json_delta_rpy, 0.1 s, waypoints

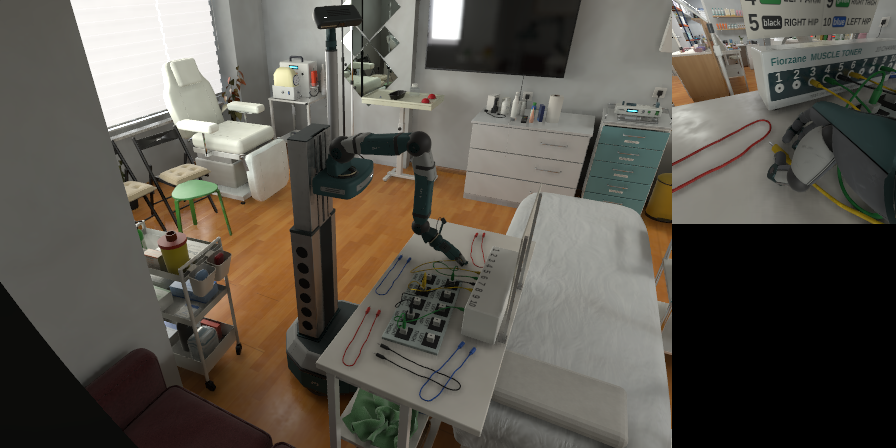R 615 -13 857, 50 46 -74, 68 -73 0, 9, tips 18 30 106, 18 64 108, 7 43 74. Base. Camera 770 -1611 1915, -37 79 -49, 91 41 -3

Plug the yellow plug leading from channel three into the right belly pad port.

{"arm": {"position": {"x": 0.8, "y": 3.6, "z": -7.6}, "rotation": {"roll": 0.0, "pitch": 0.0, "yaw": 0.4}, "grip": 0.10, "thumb": {"thumb_x": 0.0, "thumb_y": 0.8, "thumb_z": 0.0}, "middle": {"middle_x": 0.0, "middle_y": 0.6, "middle_z": -0.8}}}
